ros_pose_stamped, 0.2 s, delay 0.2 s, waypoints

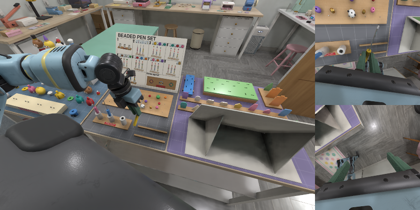R 389 -467 352, 0 0 -100, 0 -100 0, 110. L 419 274 113, 12 -23 -97, 0 -97 23, 12. Base. Head 30 48. Camera 184 39 515, 58 33 -74, 50 -87 0
right_pose: {position: {x: 0.3894, y: -0.4672, z: 0.3519}, orientation: {x: -1.000, y: 0.000, z: 0.000, w: 0.001}}
right_gripper: {position: 0.1100}
left_pose: {position: {x: 0.4193, y: 0.2744, z: 0.1132}, orientation: {x: 0.992, y: 0.006, z: 0.060, w: 0.116}}
left_gripper: {position: 0.0121}
base: {forward: 0.0000, left: 0.0000, turn_left: 0.000}
head: {pan: 0.521, tilt: 0.839}

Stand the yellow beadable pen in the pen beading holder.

right_pose: {position: {x: 0.3891, y: -0.4669, z: 0.3526}, orientation: {x: -1.000, y: 0.000, z: 0.000, w: 0.000}}
left_pose: {position: {x: 0.4009, y: 0.3276, z: 0.1215}, orientation: {x: 0.926, y: -0.108, z: 0.342, w: 0.116}}
left_gripper: {position: 0.0085}
base: {forward: 0.0000, left: -0.0003, turn_left: 0.000}
head: {pan: 0.519, tilt: 0.839}
